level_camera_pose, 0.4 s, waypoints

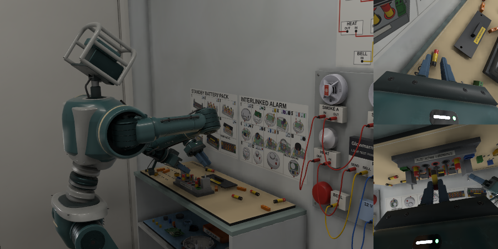R -22 542 1789, 69 62 38, -52 4 86, 13. L 78 593 2060, 58 71 -41, -57 0 -82, 25. Base. Camera 646, -1 19 98, 100 3 0
R494635697569562538448504586013 L520648765558571459443500418025 B500500500

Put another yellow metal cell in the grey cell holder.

R495638699569561540450500587000 L520648765558571459442500418025
